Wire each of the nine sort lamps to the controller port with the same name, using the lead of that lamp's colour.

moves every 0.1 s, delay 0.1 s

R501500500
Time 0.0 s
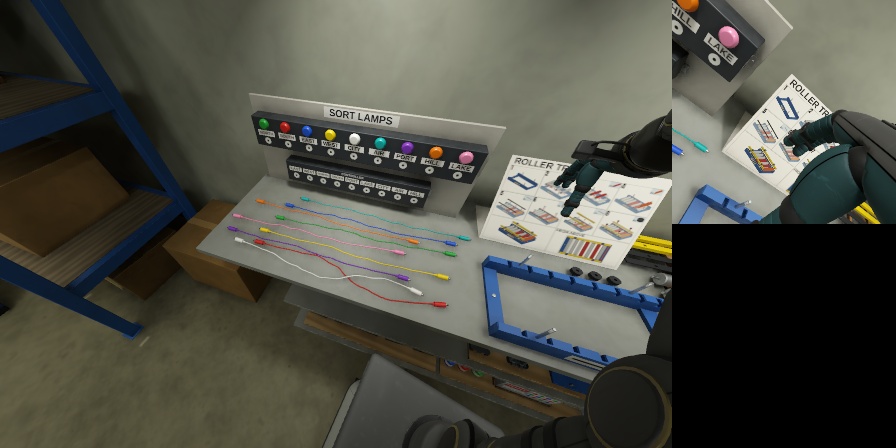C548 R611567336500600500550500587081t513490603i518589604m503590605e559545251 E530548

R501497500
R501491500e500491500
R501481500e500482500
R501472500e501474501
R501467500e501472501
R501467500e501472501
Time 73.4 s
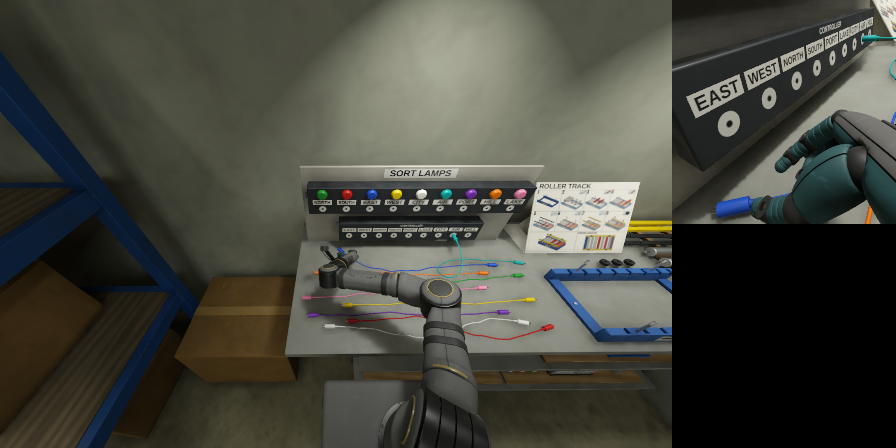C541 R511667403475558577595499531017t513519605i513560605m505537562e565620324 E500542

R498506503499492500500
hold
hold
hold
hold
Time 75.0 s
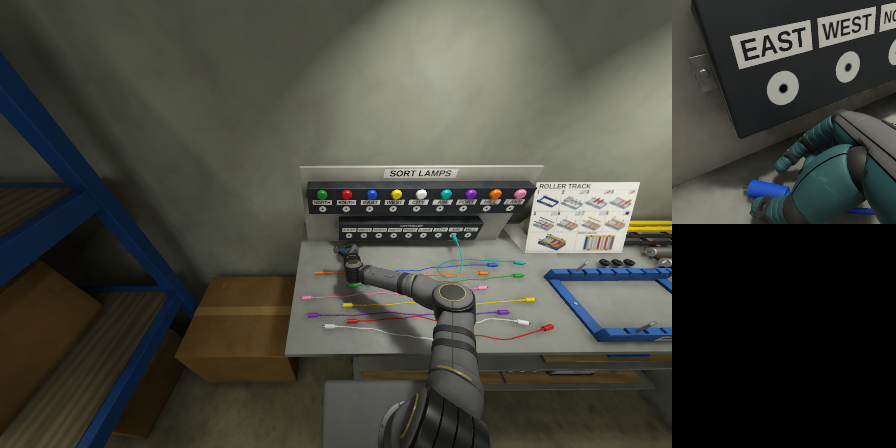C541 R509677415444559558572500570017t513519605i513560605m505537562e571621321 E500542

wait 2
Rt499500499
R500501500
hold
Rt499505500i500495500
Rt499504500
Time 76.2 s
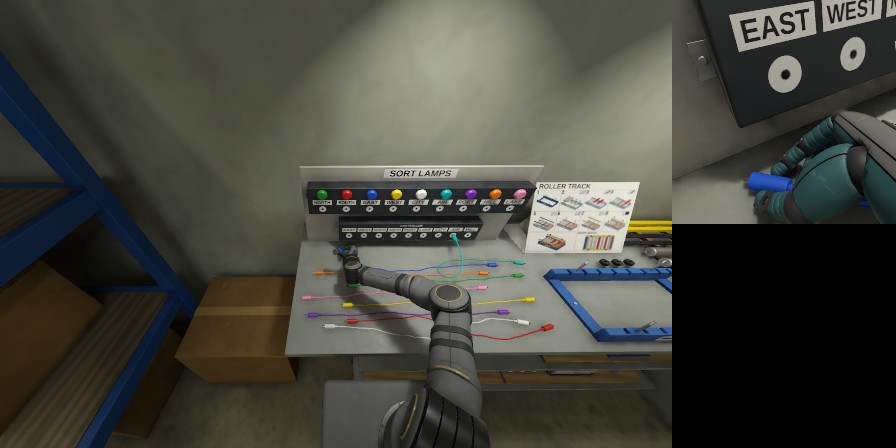C541 R508679416444559558572500570007t514525604i513552606m505537562e570622321 E500542

Rt499504500
Rt500505498i501492497
Rt501512496i503486494m500500497
Rt501518493i503482491
hold
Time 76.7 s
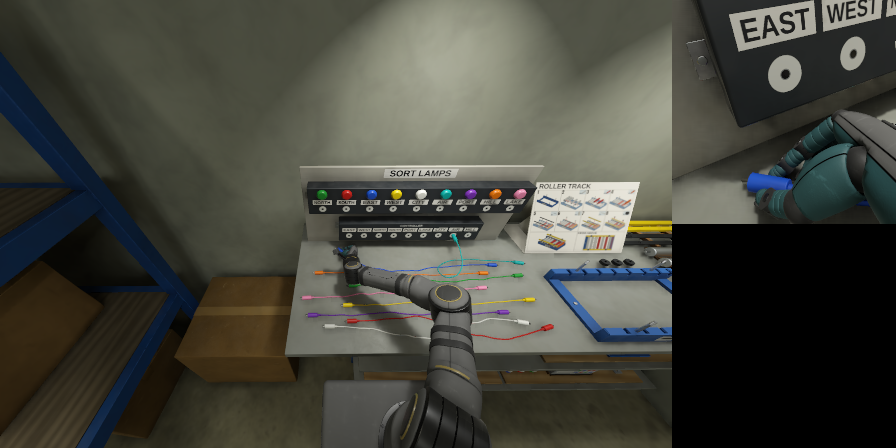C541 R508679416444559558572500570004t514526604i514548605m506537560e570622321 E500542

Ri503483493m500500497
hold
Ri501482493m500500497
hold
Rt502516494i495482491m500500498
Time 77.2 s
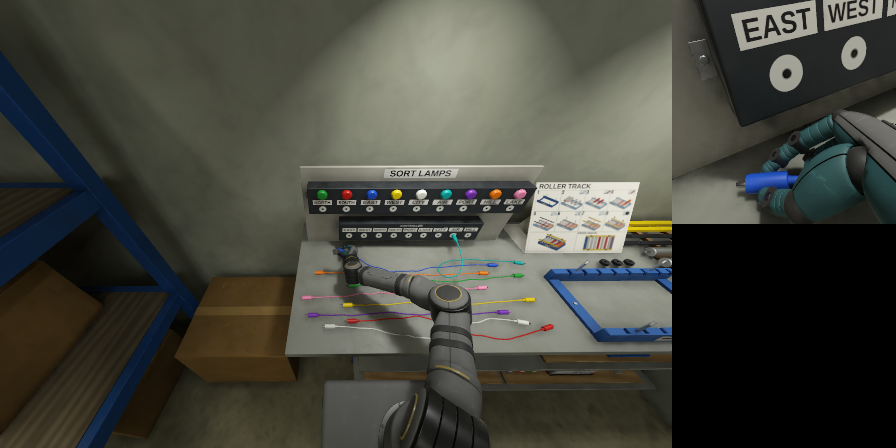C541 R508679416443559558572500570003t513528604i519548606m506537557e570622321 E500542

hold
Rt503517494i501481492m500500498
hold
hold
Rt502515495i500484493m500501498
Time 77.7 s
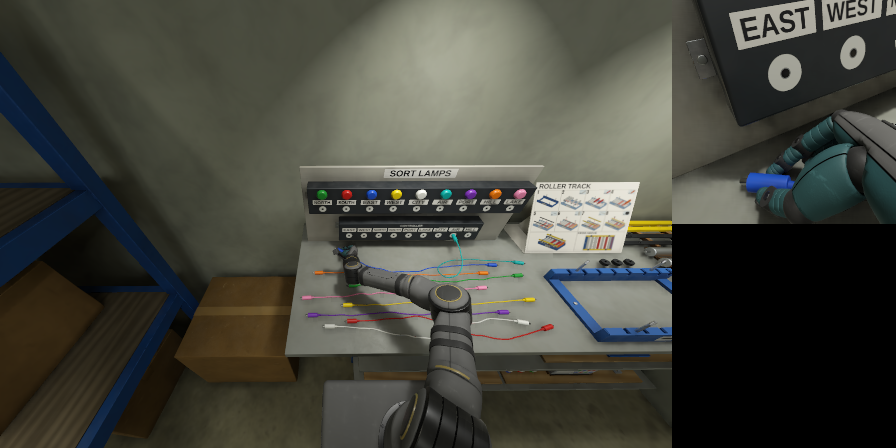C541 R508679416444559558572500570003t514527604i517548606m506537554e570622321 E500542

R500495497t502509498i499489496
R500487492t502507498i498491496e509496496
R501477486500501500500t502508498i499491497
R502470480500502500500i500492497
R502468479500506500500t500509498
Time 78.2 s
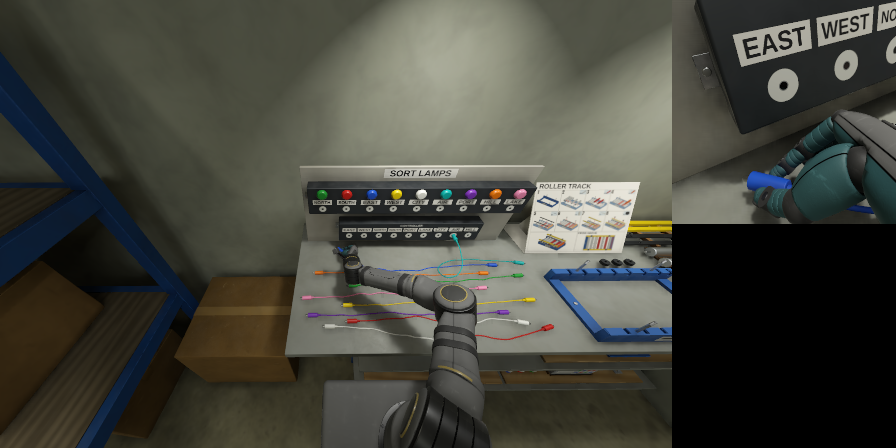C541 R508675413444559558572500569005t516526604i513549606m506538552e572621320 E500542

R503471479500510500500
R504476482500515500500t500511497i502490497
R505482485500519500500t500513496i502488496
R506485487500521500500t500514496i502486495
R506487489500523500500t500515495i502484494e484505508
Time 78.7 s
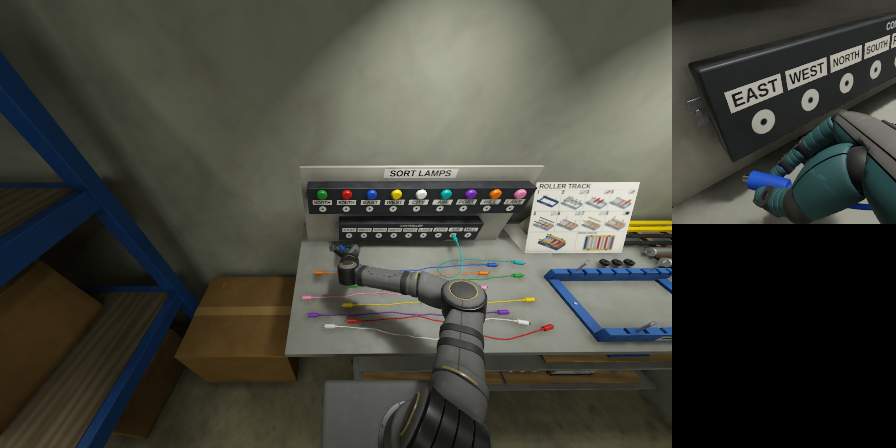C541 R510665406455559567583500556004t515527604i513549606m506538552e575615320 E500542

R506487489500524500500t500517494i503483493
R506488489500525500500i504482492
R506488489500525500500t501517494
R506488490500524500500
R506489494500522500500
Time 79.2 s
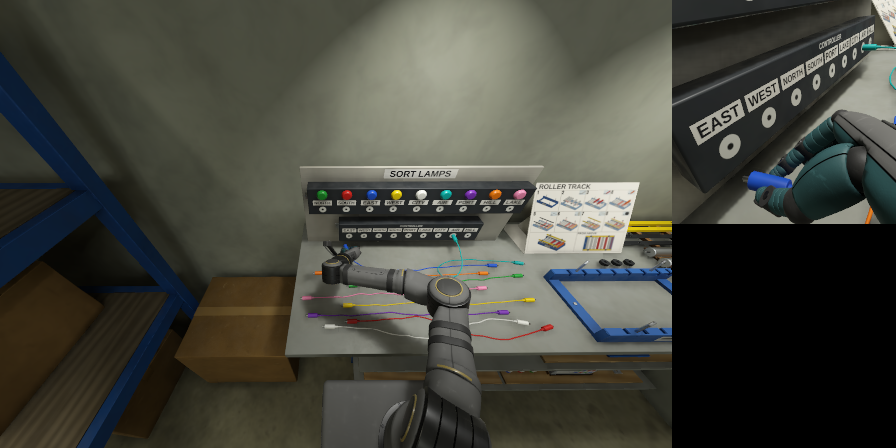C541 R514660402479559578597500526004t515527604i513548606m506538552e568617323 E500542

R505492499500520500500t501515495i503485494
R504497508500516500500t500510497i502490497
R503501517500511500500t499508497i501492497
R502505523500507500500t499508498
R501506524t500508498i501491497
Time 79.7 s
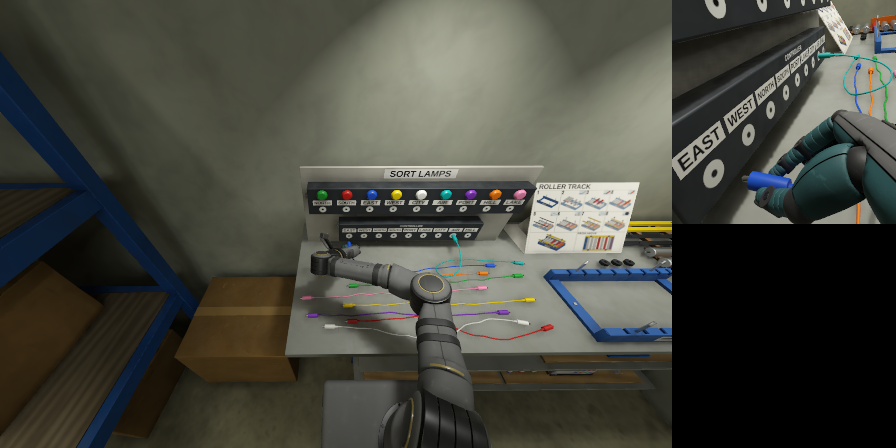C541 R516658404497559581600500503005t514527604i514549606m506538552e559618326 E500542

R501505519
hold
hold
hold
hold
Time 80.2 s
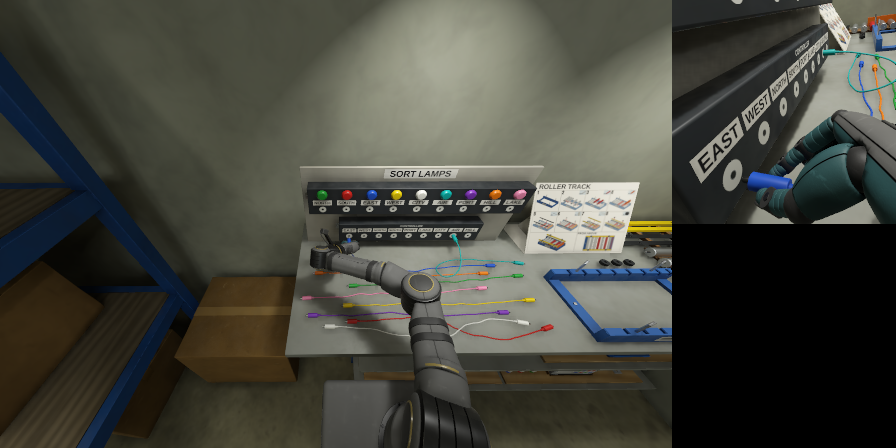C541 R516660410499559581600500501005t514526604i514549606m506538552e553619327 E500542

R501498503498501500500t501510497i501489496m500500501
R501498505496502500500t501514495i502485494
R501498507t501515495
R501499507i503484494
R501499507499501500500
R501499506
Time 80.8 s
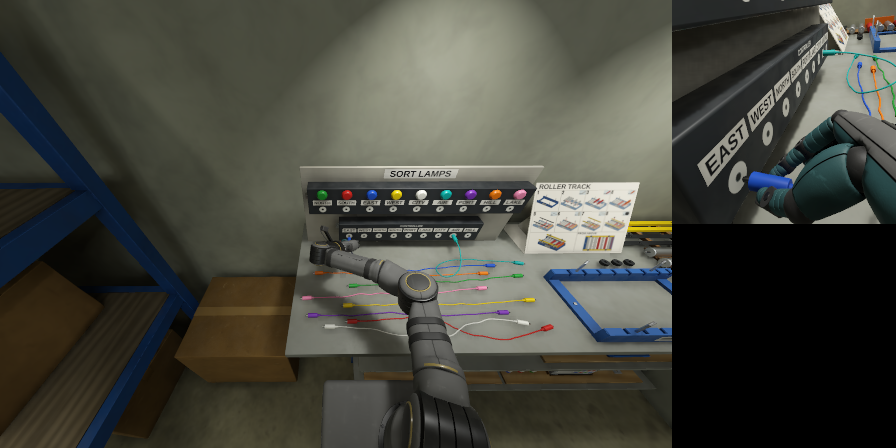C541 R516660412500561579600500499004t514527604i513549606m506538553e551618327 E500542

R500499506500502500500
R499499505500502500500
R498499506500503500500t502516495i502482493m500500499
R498499506t503519493i503479491
Rt504522491i505477489
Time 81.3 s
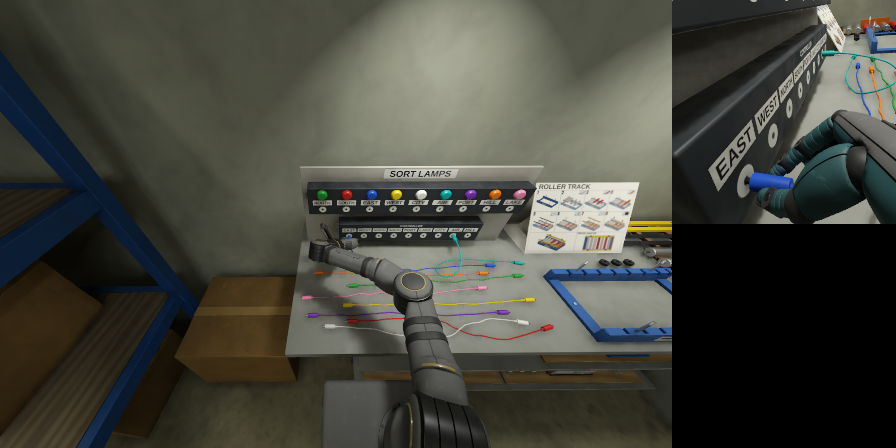C541 R516660414503562579600500497004t513527604i513549606m506538553e548618328 E500542

Rt504524490i505474487
Rt505527488i506471484
Rt505529486i507468482
R500501503
hold
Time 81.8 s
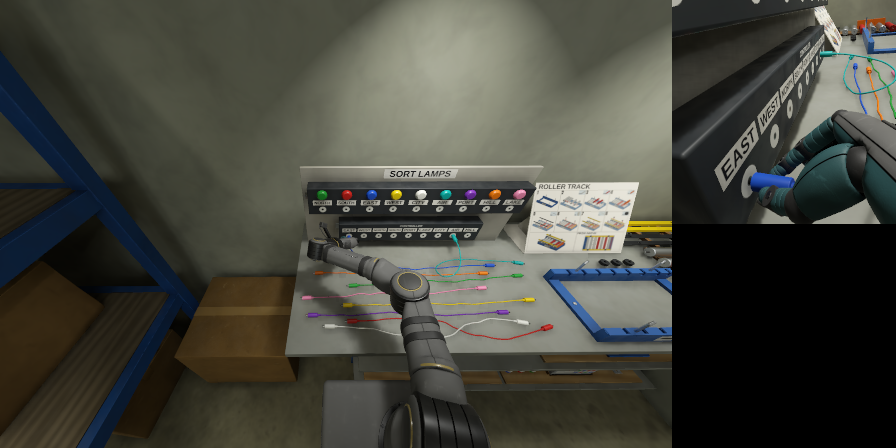C541 R516659414504562578600500495003t513528604i513549606m506538552e547618328 E500542

R500500501500500500500i507469482
hold
hold
hold
R500500500
hold
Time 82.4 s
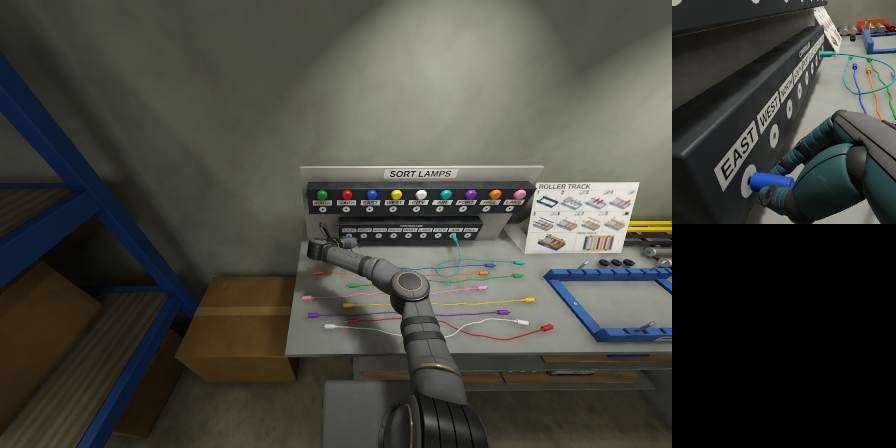C541 R516659414504562578600500495003t513529604i513549606m506538552e547618328 E500542

hold
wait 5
Rt504524490i506474487
Rt501509497i502489496
Rt500499500i500501500
Rt500499500i500501500
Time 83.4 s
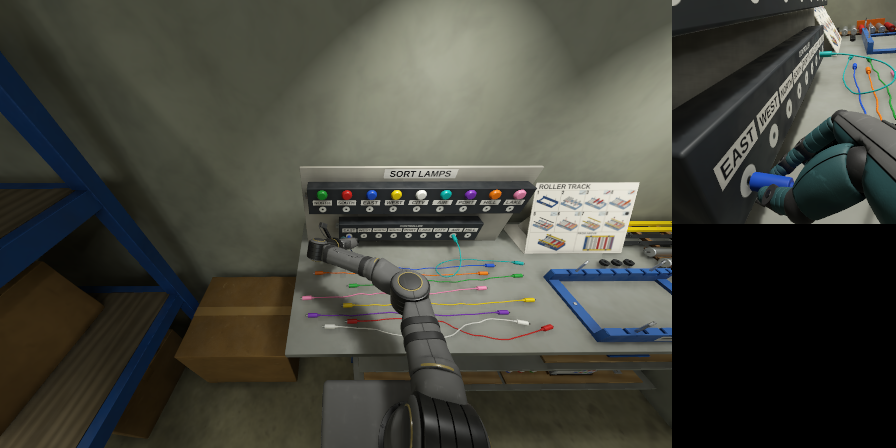C541 R516659414504562578600500495003t514528604i513549606m506538552e547618328 E500542

Rt500498500i500501500
R501500500t500498500i500501500
Rt500496500i500503500
Rt500497500i499503499
Rt500499500
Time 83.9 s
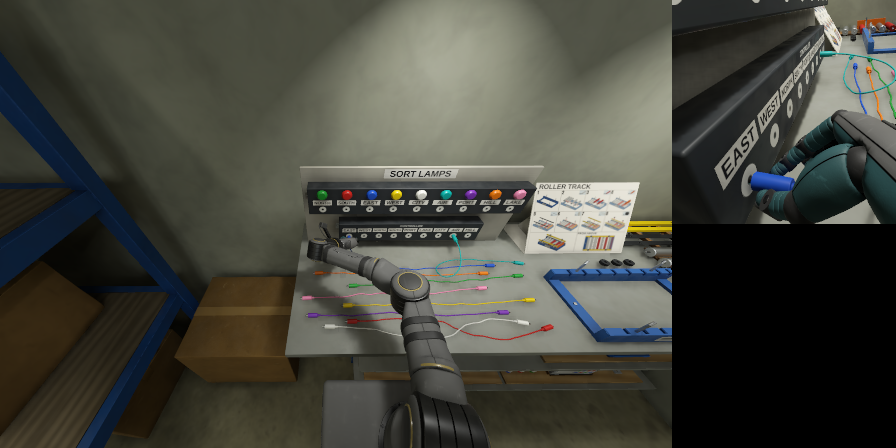C541 R516660414504562578600500495008t513525604i513553606m506538552e547618328 E500542

Ri500501500
Ri500501500m500500502
R501500498501499500500m500499506
R501501495502498500500i500499499m500499504
R502501491502497500500i500499500m500499506
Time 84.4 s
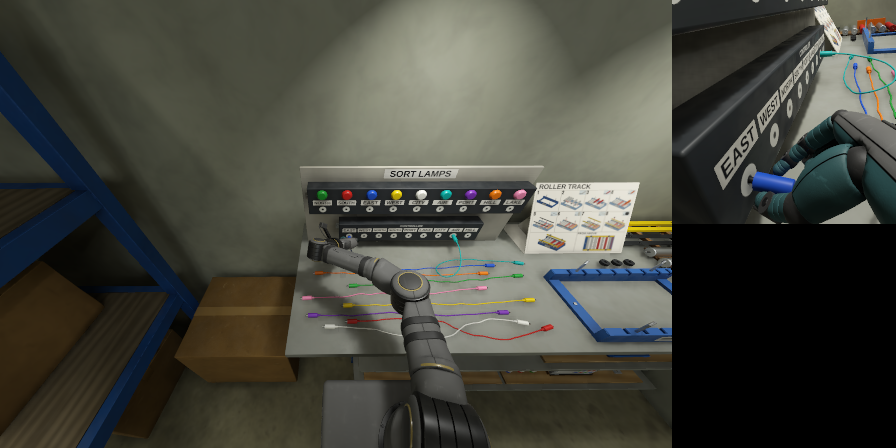C541 R516660414504562579600500495011t513524604i513556606m506538554e547618328 E500542

R502501488502497500500m500501503
R502501486502497500500m500501503
R502501486502497500500m500500502
R502501490
hold
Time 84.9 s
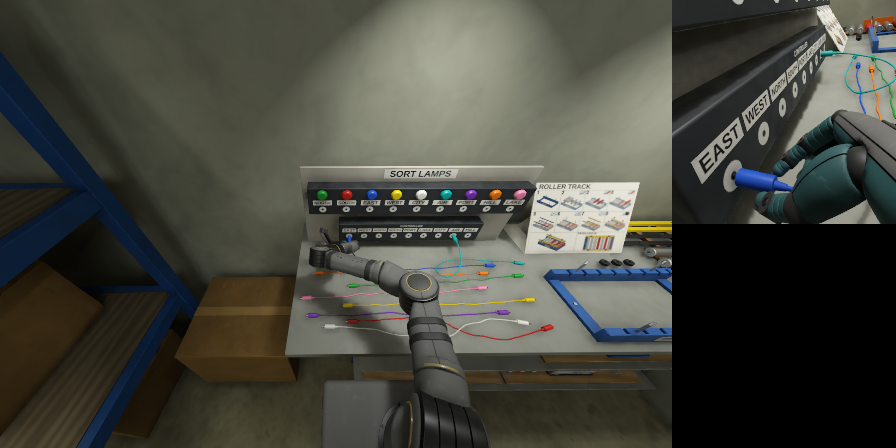C541 R516660409500559580600500500010t513524604i513555606m506537560e553618327 E500542

R501500498m499500501
Rm499500501
Rm500500501
Rm500500501
R500500499t500504500i501494500
R501501499
R501502498i501494500
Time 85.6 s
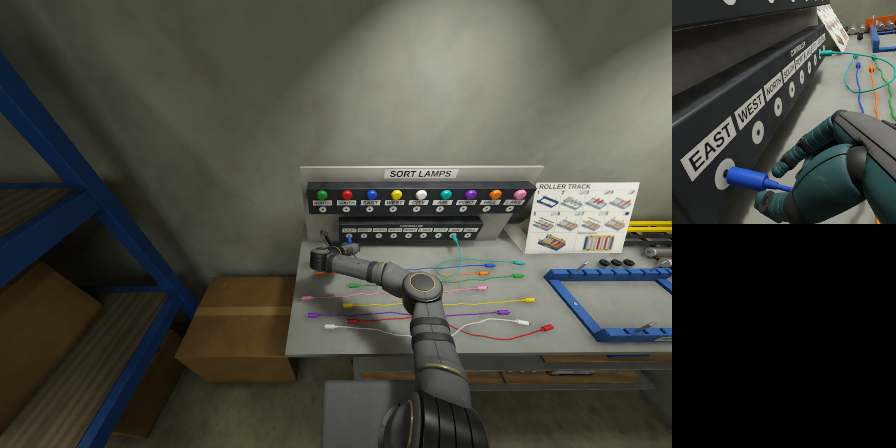C541 R516660408500559581600500500007t513525604i513552606m505537562e554618327 E500542

Rt499504500i500496499
R500500501i500497500
R499498504t500504500
R499497507t500501499i500497499
R499497509t501506498i502491497m500500498
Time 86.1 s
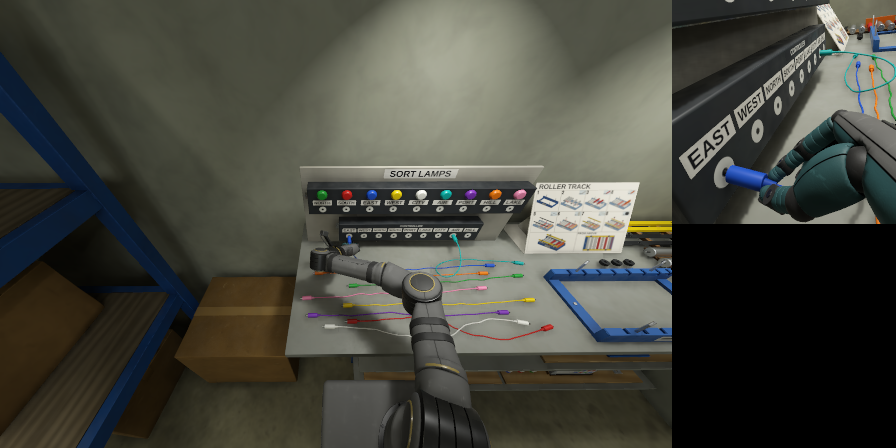C541 R516661408500559581600500500000t513530604i513548606m505537562e554618327 E500542

R500498511501499500500t502512495i503485493m500500497
R499498513t502514495i503485493
R499499514t502511496i502488495m500500497
R499500514t501511496i501488495
Rt501512496i501487495m500500497
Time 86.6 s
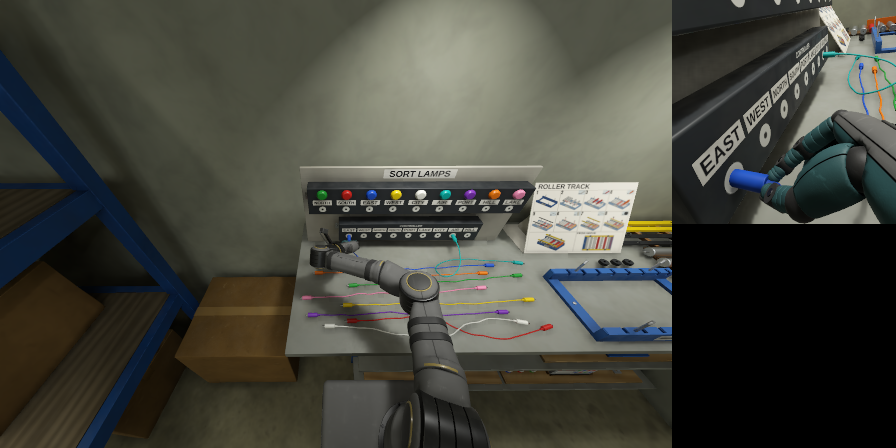C541 R516660411500559581600500501000t512531603i514545605m505537559e552618328 E500542

R498502511t502513495i502486494
R499502508t503514495i503484493m500500497
R500503502
R501503498t503515494i503483492m500500498
R501503497
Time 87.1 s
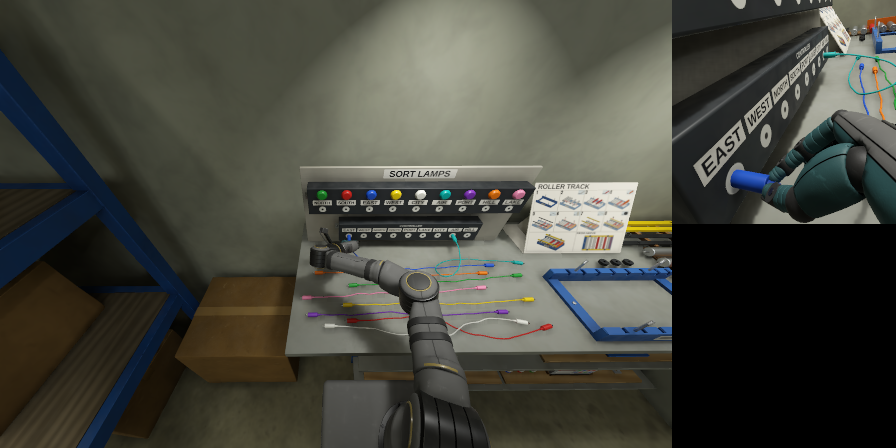C541 R516660411500558581600500501000t513532603i515546605m505537555e552618328 E500542

R500502497i502483492m500501498
hold
hold
hold
R500495491
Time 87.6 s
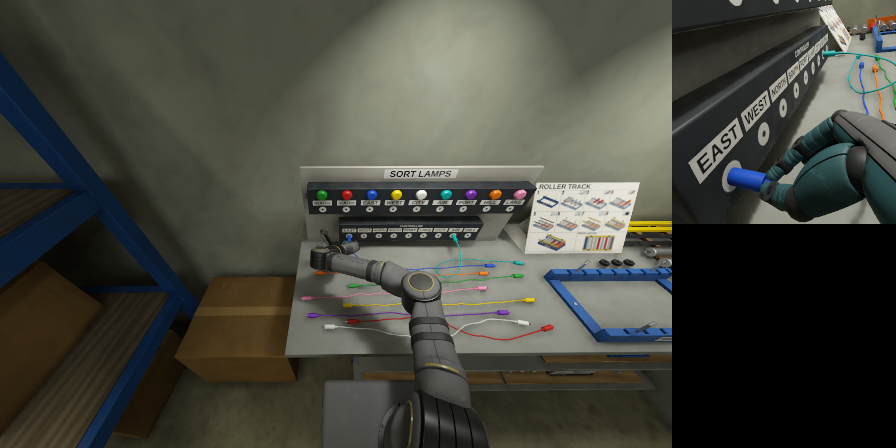C541 R516660409499558581600500501000t514532603i516546605m505538553e553618327 E500542

R500490482t500510496i500488495m500499502e512498498
R501483472t499497500i499501499m500500505
R502480468500499500500t499485502i498517502m500499508
R504480468500496500500t500485502i498517502
R505485469500493500500
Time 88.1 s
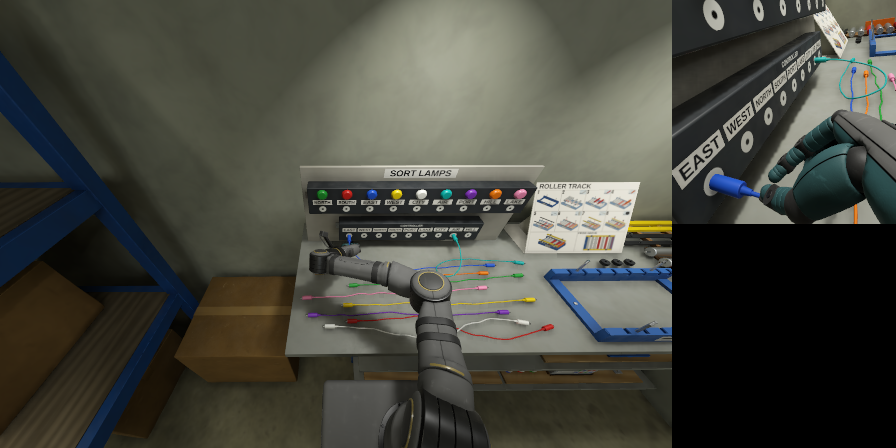C541 R516655401498558581600500502004t513527604i514551605m505537559e558616326 E500542

R508491474500487500500m500500502
R510497478499482500500
R511501481499478500500m500500501e544492479
R512504482499476500500e547494474
R512505483500475500500
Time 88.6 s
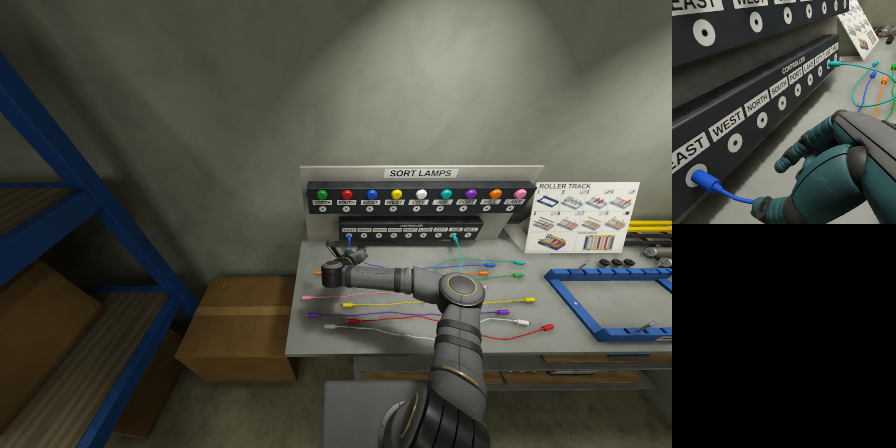C541 R519652392481559579597500523016t513519604i513559606m505537562e572611321 E500542

R513506483500475500500
R513506484500474500500
R512506484500474500500
R512506484499474500500
R512506484499474501500
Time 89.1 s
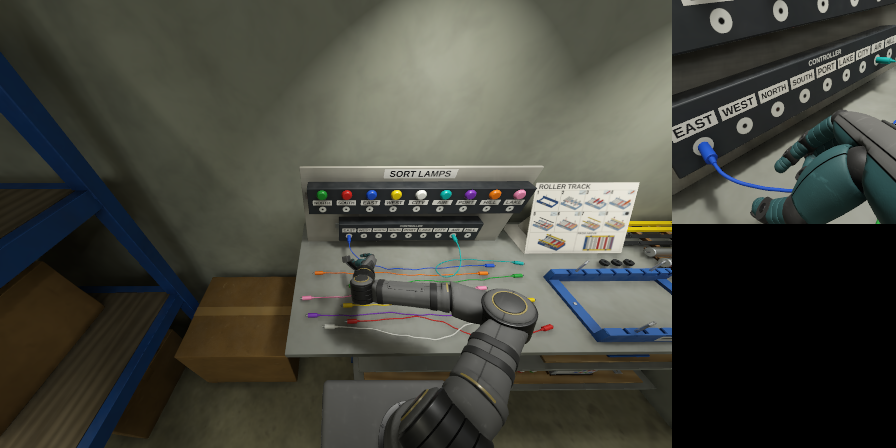C541 R522655385455558568583500555016t513519604i513559606m505537562e589608308 E500542

R512507485499474500500
R512508485500474500500e524490459
R511509486500474500500e519495462
R510510487500474501500
R509512489500474501500
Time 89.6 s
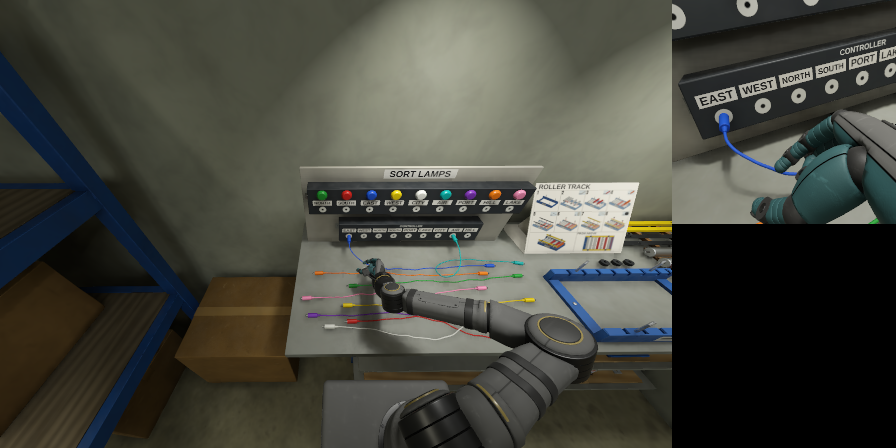C541 R526658378435559548559500581016t513519604i513559606m505537562e600603293 E500542

R509513490500474500500
R508514490499474500500
R508515491499474500500
R507515491499474500500
R507515492500474500500
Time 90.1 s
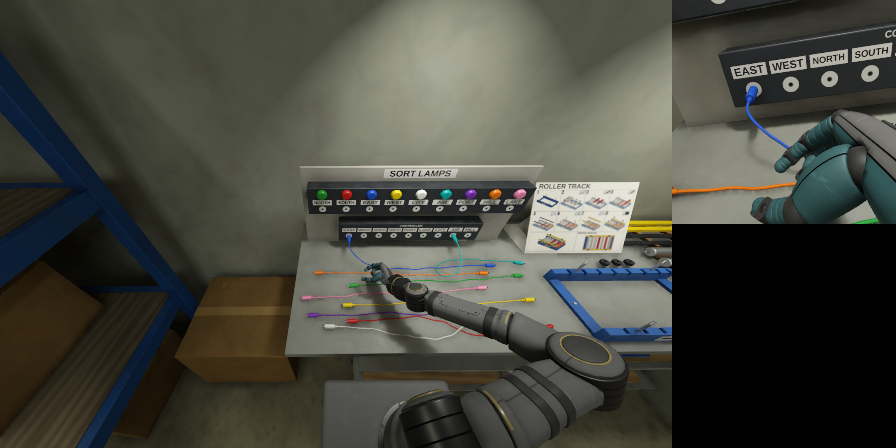C541 R529663374422559522527500596016t513519604i513559606m505537562e603602284 E500542

R507515492500475500500
R506514492500476500500
R505512494500481500500
R504509495499486500500
hold
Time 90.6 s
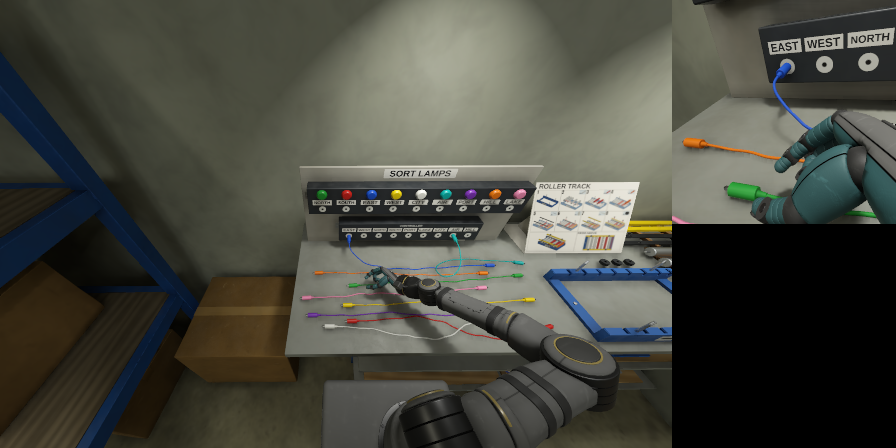C541 R531669370419559497496500600016t513519604i513559606m505537562e604605284 E500542

hold
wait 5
R499500501
hold
hold
hold
